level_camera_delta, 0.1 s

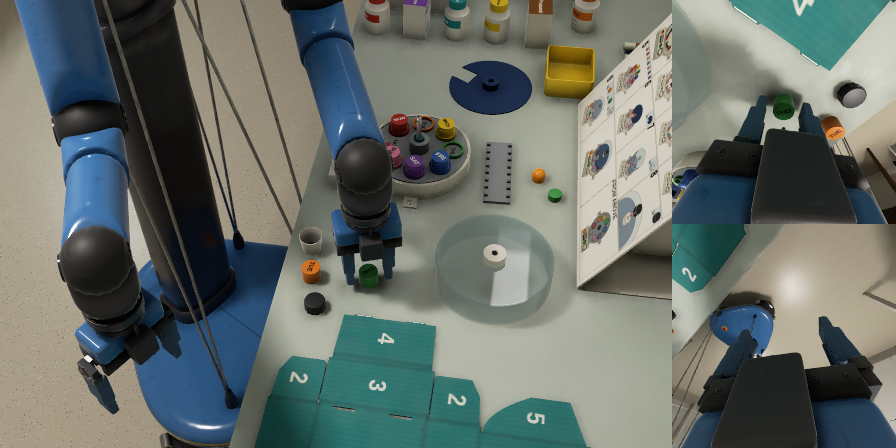R -297 969 624, 0 100 0, -66 0 -75, 94. L -7 1087 871, 0 100 0, -99 0 -15, 47. Base. Camera 1113, -4 75 66, 100 5 0

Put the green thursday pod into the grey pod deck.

R500500500 L499502500500500500500 B500500500
